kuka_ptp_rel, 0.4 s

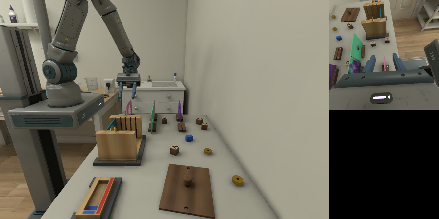R joints 14 24 39 136 -61 70 -18, 379 -43 127, 0 -72 -69, -100 0 0, 50. Torso joints 529. Base. Camera 564 -781 316, -1 95 -32, 100 1 1

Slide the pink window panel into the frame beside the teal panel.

PTP_REL {A1 -2.02, A2 4.93, A3 -1.93, A4 -0.04, A5 -3.43, A6 -0.84, A7 4.72}
GRIP(10.8)
